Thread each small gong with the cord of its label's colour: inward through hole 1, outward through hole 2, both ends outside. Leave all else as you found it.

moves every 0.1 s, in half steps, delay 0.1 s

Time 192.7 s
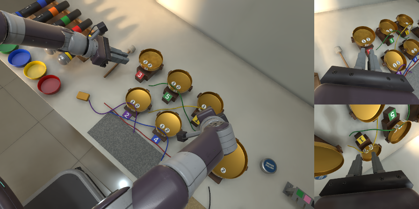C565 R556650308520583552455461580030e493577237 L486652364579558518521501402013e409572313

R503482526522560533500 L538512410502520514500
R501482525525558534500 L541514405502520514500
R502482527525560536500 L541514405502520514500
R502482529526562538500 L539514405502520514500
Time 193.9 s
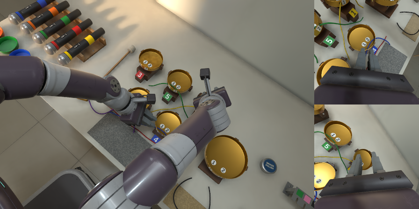C565 R559640326531571563585450515030e491582243 L513662303560579486473503404013e430570290

R501482525530552539500 L535512413498522509500
R501484525530548539500 L529508427500518506500
R501482525530546539500 L520504448499514504500
R500482523527542536500 L513502467499508502500
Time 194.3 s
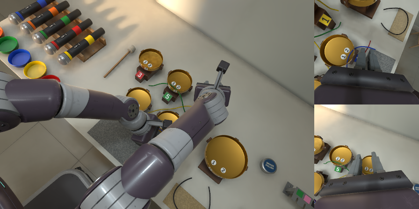C565 R560637332535567566594479472030e491585245 L520665286552582478460501409013e437575282

R499488517520530525500
R496492509513518515500 L499498496
R497496503506508507500
hold
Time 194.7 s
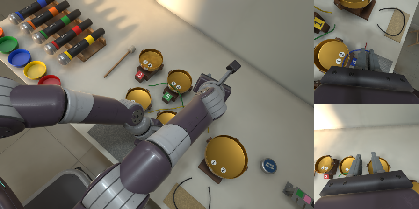C565 R560635335537565567588500452030e490588247 L522665283551583476457500409013e439576280

hold
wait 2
L496498501
R494496500 L497498503
L497498503
